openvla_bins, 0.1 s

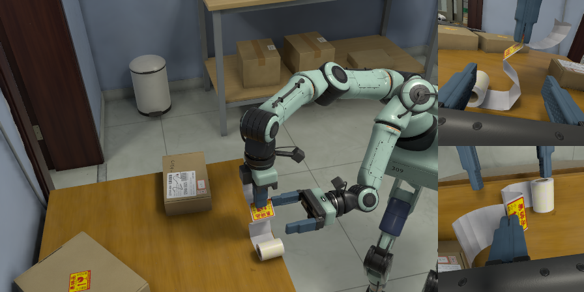R 100 134 1067, 6 80 60, 28 57 -78, 0. L 160 171 1104, -96 16 -22, -27 -56 79, 90. Camera 875, -6 -80 -60

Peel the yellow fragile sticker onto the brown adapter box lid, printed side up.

128 128 128 116 130 126 0 128 128 128 128 128 128 244
